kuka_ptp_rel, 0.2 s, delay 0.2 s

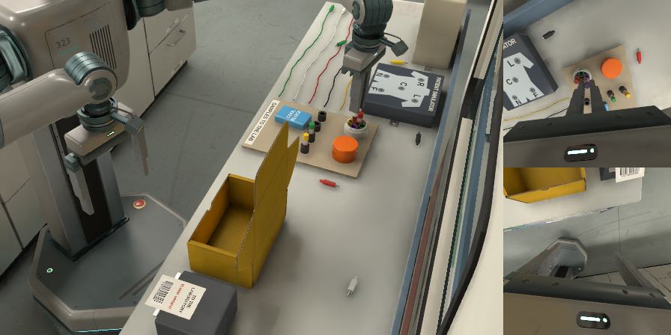R joints 108 48 -87 124 -71 96 -103, 475 -216 158, 0 0 -100, 0 -100 0, 128. L joints 99 49 -89 84 95 -98 40, 666 373 113, 0 0 -100, 8 -100 0, 13. Torso joints 638. Base. Camera 1192 -646 956, -47 55 -69, 76 65 0

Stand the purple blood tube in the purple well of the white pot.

L: PTP_REL {A1 -0.93, A2 0.03, A3 -0.01, A4 0.08, A5 -0.55, A6 0.76, A7 0.00}
L: GRIP(10.6)
